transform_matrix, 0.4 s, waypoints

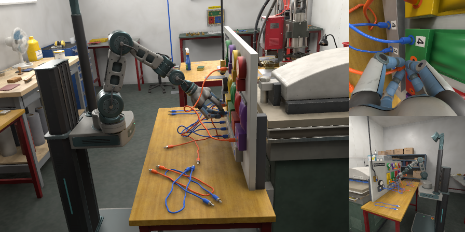R 617 -66 989, 73 1 -68, 49 -70 52, 10, tips 0 -19 154, 6 0 159, 0 10 159, -20 0 156. Base. Camera 522 -1462 1522, -8 93 -36, 100 6 -7
matrix: 0.474 0.493 0.730 0.617 0.714 -0.700 0.009 -0.066 0.515 0.517 -0.684 0.989; gripper: 0.010; thumb: 0.000 -0.019 0.154; index: 0.006 0.000 0.159; middle: 0.000 0.010 0.159; ring: -0.020 0.000 0.156
base: 0.000 0.000 0.000

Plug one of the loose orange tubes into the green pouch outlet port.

matrix: 0.479 0.478 0.736 0.619 0.707 -0.708 0.000 -0.066 0.521 0.520 -0.677 0.991; gripper: 0.000; thumb: 0.000 -0.005 0.147; index: -0.029 0.000 0.132; middle: 0.000 -0.025 0.133; ring: 0.006 0.000 0.140
